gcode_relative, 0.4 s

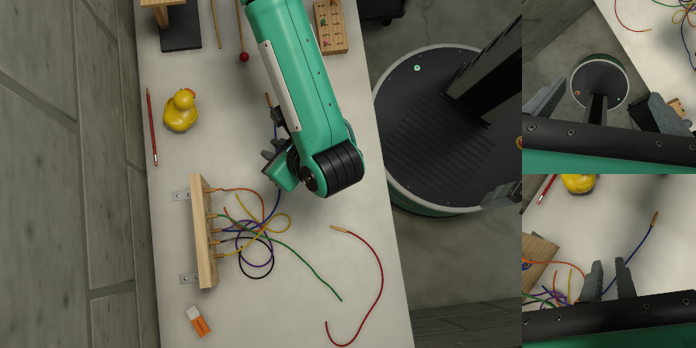R 554 -338 126, -1 -51 -86, -100 3 -1, 17. L 501 -2 424, 0 0 -100, 0 -100 0, 110. Camera 713 -233 964, -13 -11 -99, -62 79 -1

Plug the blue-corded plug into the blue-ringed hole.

T1 G91 G1 X-67.7 Y-52.4 Z-22.1 A0.6 B0.0 C-20.5 S17.4
T2 G91 G1 X-0.2 Y-0.5 Z0.1
